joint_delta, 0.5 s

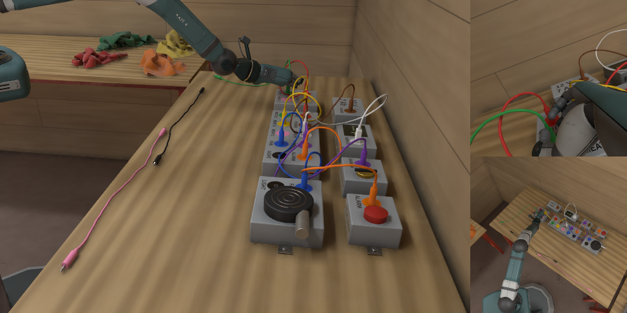R joints 23 69 68 -25 72, 828 -282 80, 84 27 -48, 31 -95 0, 10, tips 18 29 106, 18 65 108, 6 43 74. Torso joints 681. Base. Camera -84 -1176 481, 55 70 -46, 79 -61 0

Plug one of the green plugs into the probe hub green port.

R500500499495501493t500505500i501495500m500500500 B500500500
